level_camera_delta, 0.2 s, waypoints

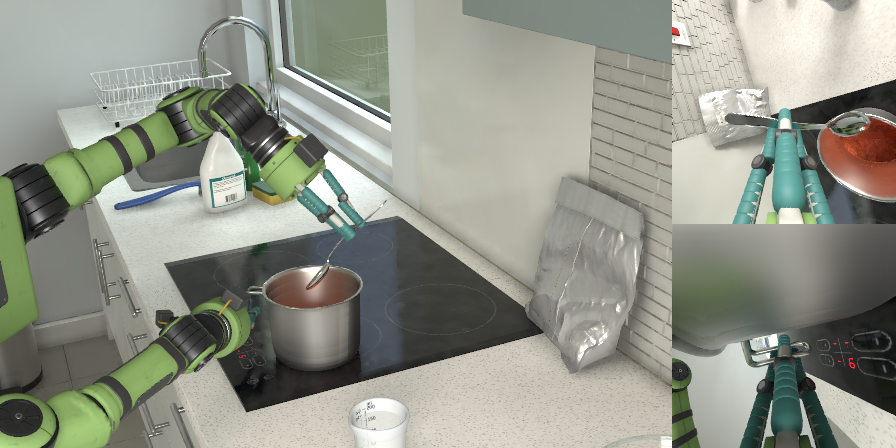R -179 647 1269, 25 28 93, 42 83 -36, 12. L -7 472 1167, 65 71 -25, -73 51 -44, 17. Camera 710, -2 37 93, 100 6 0

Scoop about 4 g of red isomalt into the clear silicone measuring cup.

R500500500500500500488 L498508540508517512483
